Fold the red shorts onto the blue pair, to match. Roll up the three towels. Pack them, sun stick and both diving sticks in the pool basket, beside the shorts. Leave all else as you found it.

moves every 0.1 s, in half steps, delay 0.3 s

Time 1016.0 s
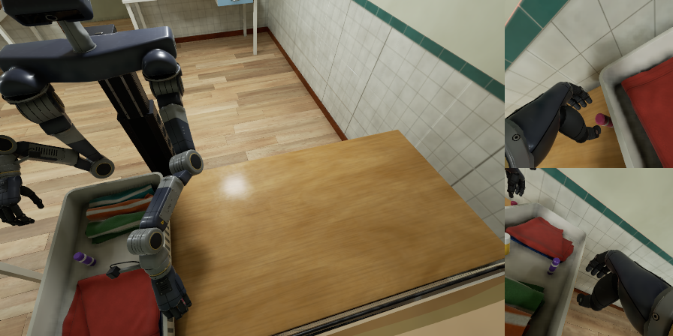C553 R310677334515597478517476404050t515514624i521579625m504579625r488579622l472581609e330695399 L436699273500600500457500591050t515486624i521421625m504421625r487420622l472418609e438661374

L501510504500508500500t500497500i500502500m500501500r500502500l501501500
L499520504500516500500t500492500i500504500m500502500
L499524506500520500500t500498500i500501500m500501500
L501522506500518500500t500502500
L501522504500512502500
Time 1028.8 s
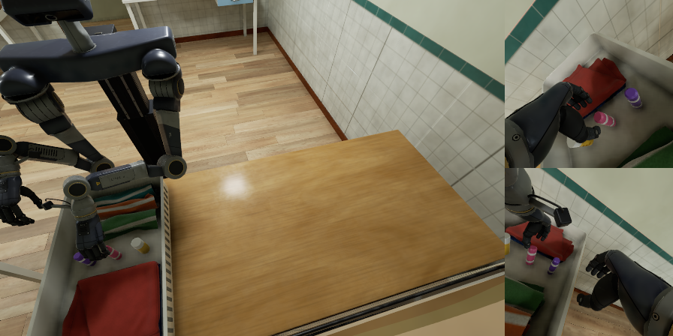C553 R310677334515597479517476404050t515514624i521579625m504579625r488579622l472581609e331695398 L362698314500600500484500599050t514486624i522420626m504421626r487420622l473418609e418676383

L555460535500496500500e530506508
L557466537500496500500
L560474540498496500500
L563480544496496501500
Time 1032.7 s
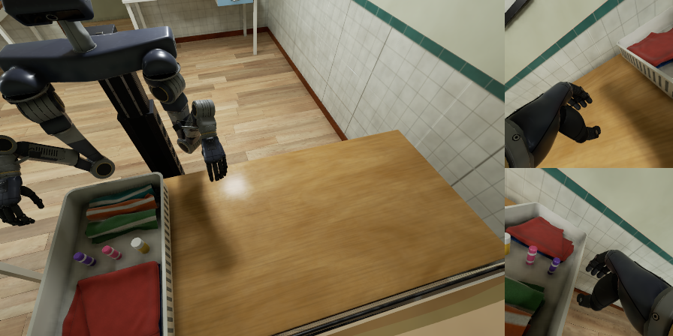C553 R311677334515597479517476404050t515514624i521579625m504579625r488579622l472581609e331695398 L457677377497598481466517593050t514486624i522420626m504421626r487420622l472418609e422697436

done
